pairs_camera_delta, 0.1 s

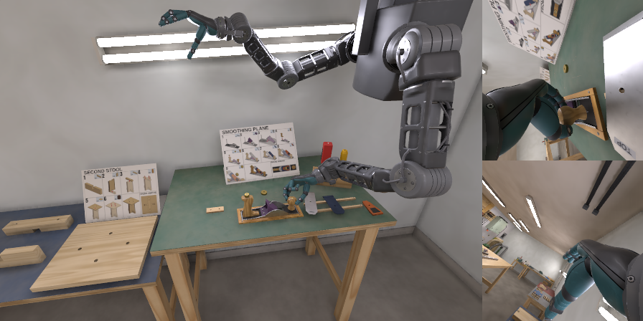R -205 -387 701, -75 66 5, -58 -61 -54, 96, tips 15 -12 123, 21 106 124, 4 106 125, -13 107 122. L 223 172 956, -50 85 -19, 73 29 -62, 33, tips 15 -22 124, 24 -71 126, 6 -69 125, -10 -43 56. Base. Camera 680, -5 -88 -47

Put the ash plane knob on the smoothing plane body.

R: position x=+0 y=+0 z=+0 thumb thumb_x=+0 thumb_y=+0 thumb_z=+0 index index_x=+0 index_y=+0 index_z=+0 middle middle_x=+0 middle_y=+0 middle_z=+0 ring ring_x=+0 ring_y=+0 ring_z=+0 | L: position x=+0 y=+2 z=+1 grip=-15 thumb thumb_x=+1 thumb_y=-17 thumb_z=-4 index index_x=-1 index_y=+11 index_z=-2 middle middle_x=+0 middle_y=+6 middle_z=-2 ring ring_x=+0 ring_y=+1 ring_z=+1 | base forward=+0 left=+0 turn_left=+0.0
